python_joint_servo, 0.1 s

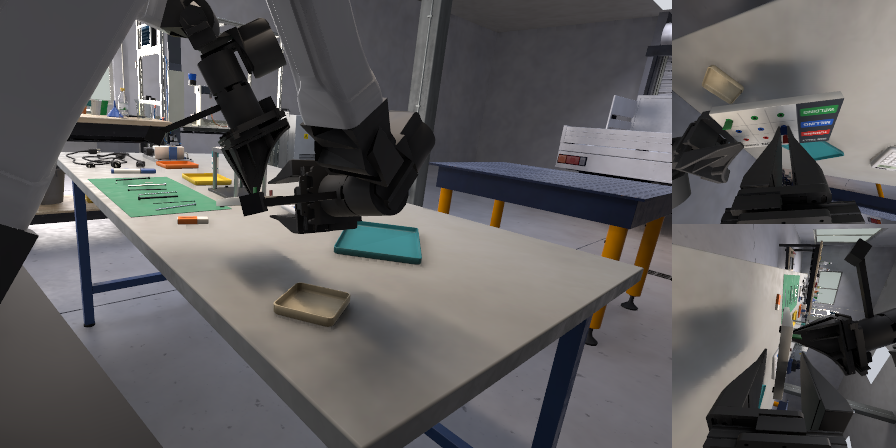R joints 2 30 116 -11 21 47, 444 -117 122, 22 94 -26, 7 25 97, 45. L joints 38 39 67 44 87 25, 454 -47 125, 35 -35 -87, 30 92 -25, 9. Camera 84 -553 241, 73 64 -26, 68 -73 9
right.servo_j([0.031, 0.523, 2.033, -0.192, 0.369, 0.824])
right.gripper.move(0.045)
left.servo_j([0.668, 0.678, 1.173, 0.771, 1.514, 0.432])
left.gripper.move(0.009)

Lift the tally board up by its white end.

right.servo_j([0.032, 0.523, 2.033, -0.199, 0.371, 0.831])
right.gripper.move(0.021)
left.gripper.move(0.004)
